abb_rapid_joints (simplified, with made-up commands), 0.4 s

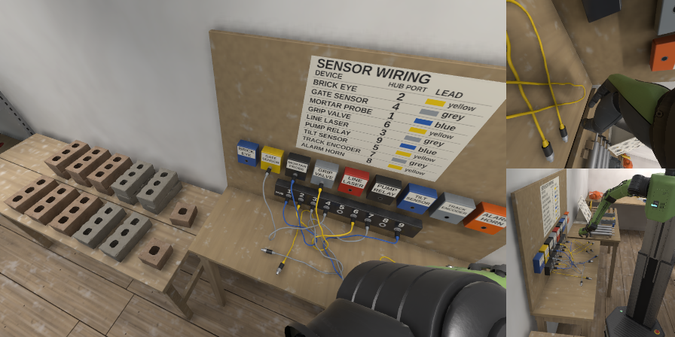R joints -57 54 70 -45 89, -61 -683 907, -59 -24 -77, 43 -90 -4, 15, tips 15 26 124, 15 68 125, 6 43 74, -10 40 66. Torso joints 918. Base. Head -34 46. Camera 116 -46 1674, 58 -39 -72, -56 -83 0
MoveAbsJ [-56.7,54.2,69.7,-44.7,88.8], v10, fine, tool0;
g_MoveTo 14.6;
Set_thumb [15.3,26.0,124.1];
Set_index [15.5,68.0,125.0];
Set_middle [6.5,43.1,73.9];
Set_ring [-9.7,40.0,66.2];
Set_torso [917.8];
Set_base [0.0,0.0,0.0];
Set_head [-34.3,45.8];

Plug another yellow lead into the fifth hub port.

MoveAbsJ [-52.3,48.5,66.7,-51.4,96.6], v150, fine, tool0;
g_MoveTo 14.7;
Set_index [15.4,67.8,125.0];
Set_middle [6.4,43.5,73.8];
Set_ring [-9.9,39.9,65.4];
